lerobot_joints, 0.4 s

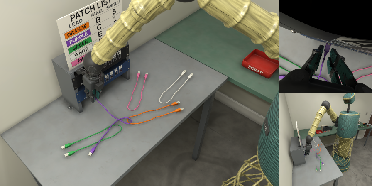R joints 126 -6 -3 88 -3 -27 40, 883 -216 109, 19 -12 -97, -56 -83 0, 23. Torso joints 718. Base. Camera 496 615 1029, 14 -68 -72, -98 -18 -2
{"j1.pos": 125.7, "j2.pos": -6.3, "j3.pos": -3.3, "j4.pos": 87.6, "j5.pos": -3.0, "j6.pos": -27.4, "j7.pos": 40.2, "grip.pos": 20, "t1.pos": 718.1, "forward.pos": 0.0, "left.pos": 0.0, "turn_left.pos": 0.0}

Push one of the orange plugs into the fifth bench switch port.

{"j1.pos": 128.4, "j2.pos": -6.8, "j3.pos": -2.8, "j4.pos": 90.0, "j5.pos": -2.6, "j6.pos": -28.0, "j7.pos": 40.3, "grip.pos": 26, "t1.pos": 718.2, "forward.pos": -0.1, "left.pos": 0.0, "turn_left.pos": 0.0}
